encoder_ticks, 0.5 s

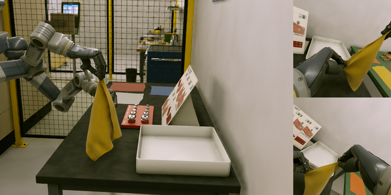R joints -59 96 57 107 -56 -81 -50, 551 -135 329, 42 4 -91, 90 9 42, 0, tips 16 43 124, 22 52 126, 5 46 125, -12 47 122, -28 49 110. L joints 28 45 -57 102 40 -51 70, 552 -46 175, 11 -86 -51, -99 -7 -10, 0, tips 14 -49 121, 23 -45 124, 6 -54 127, -10 -43 56, -22 -42 51. Torso joints 537. Base. Camera 771 -1197 554, -5 96 -27, 100 6 2
1377,3141,2696,3262,1409,1128,1481,0,16,43,124,22,52,126,5,46,125,-12,47,122,-28,49,110,2363,2564,1398,3205,2504,1463,2839,0,14,-49,121,23,-45,124,6,-54,127,-10,-43,56,-22,-42,51,537,0,0,2048

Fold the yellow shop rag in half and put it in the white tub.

1378,3144,2695,3261,1407,1127,1481,0,21,80,102,18,27,114,5,36,119,-12,47,122,-28,49,110,2363,2564,1399,3205,2505,1462,2838,0,19,-75,106,18,-32,117,4,-34,115,-10,-43,55,-21,-42,51,537,0,0,2048
